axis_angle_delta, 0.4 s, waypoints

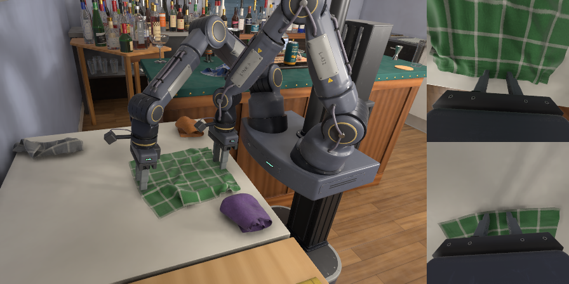R 596 17 799, 14 1 -99, 5 -100 0, 37. L 338 1 797, 5 0 -100, 5 -100 0, 38. Base. Camera 685 681 1301, -37 -79 -49, -91 40 4

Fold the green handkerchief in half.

right position: 0.0 0.0 -0.6; rotation: 0.03 -0.12 0.99 0.3
left position: 0.0 0.0 -0.6
